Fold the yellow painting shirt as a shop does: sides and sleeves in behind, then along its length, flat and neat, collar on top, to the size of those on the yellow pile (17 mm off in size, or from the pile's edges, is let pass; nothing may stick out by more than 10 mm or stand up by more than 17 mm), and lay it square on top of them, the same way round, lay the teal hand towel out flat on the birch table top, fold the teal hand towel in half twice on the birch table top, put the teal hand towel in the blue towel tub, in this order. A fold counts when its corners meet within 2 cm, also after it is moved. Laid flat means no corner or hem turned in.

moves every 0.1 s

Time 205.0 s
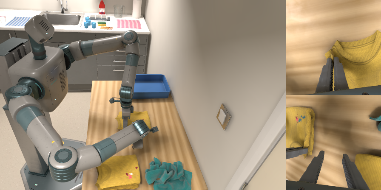C537 R506733446494588547512547413047e441669364 L491747485501599489490511599005e489631561

L505474510497505499500
L506476511497506499500
L507478513497508498500
R499499501 L507479514497511497500
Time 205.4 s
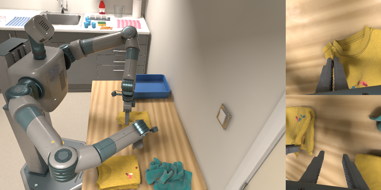C537 R506732446494588547512547413047e441669364 L494739489502599486499514599005e488627569

L508479515496513496500
L508480516496514496500
L509482517496514496500
L509483518496514496500e493500532
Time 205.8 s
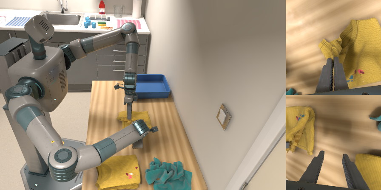C537 R506732446494588547512547413047e441669364 L497732494504598480516519597005e486626580

L510483520496514496500e492501533
L510483521496514496500e491503534
L511484523496514496500e490505536
L511486524496514496500e490508536
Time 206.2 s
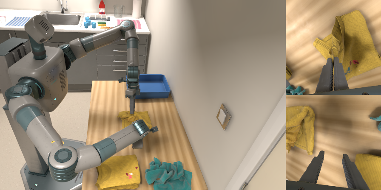C537 R506732446494588547512547413047e441669364 L501727501504597475533522592005e482626592

L512487525496514497500e489509537
L511489525496513497500
L508492518497509497500
L503496509498505498500
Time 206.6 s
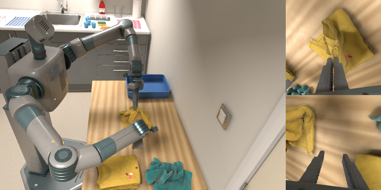C537 R506732446494588547512547412047e441669364 L505723509504595470546525585005e479629604

hold
hold
hold
hold
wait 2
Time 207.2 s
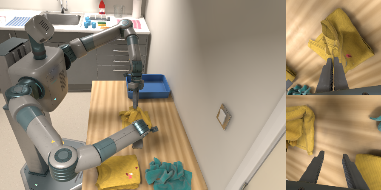C537 R506732446494588547512547413047e441669364 L505723509504595469546525585005e478629605

L500499501
hold
hold
hold
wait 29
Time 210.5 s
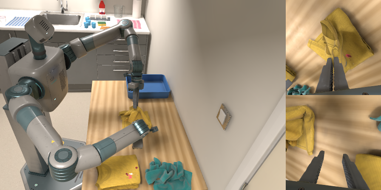C537 R506732446494588547512547413047e441669364 L505723509504595469546525585005e478629605

R492500513497500498500
R486502526493501496500
R481503536491501494500
R481504537490501494500
